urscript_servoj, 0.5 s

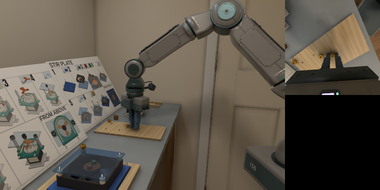R joints 46 39 25 91 -20 54 -54, 550 -264 25, 0 0 -100, -65 76 0, 15. Torso joints 405. Base. Camera 609 585 341, -10 -97 -22, -100 10 2
servoj([0.7969, 0.6887, 0.4408, 1.5922, -0.3406, 0.9397, -0.9461])
rq_move(221)
set_torso([0.405])
set_base([0.000, 0.000, 0.0000])

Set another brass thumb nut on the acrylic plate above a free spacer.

servoj([0.7493, 0.6051, 0.5053, 1.6001, -0.3253, 1.0233, -1.0049])
rq_move(255)
set_base([0.000, 0.000, 0.0001])
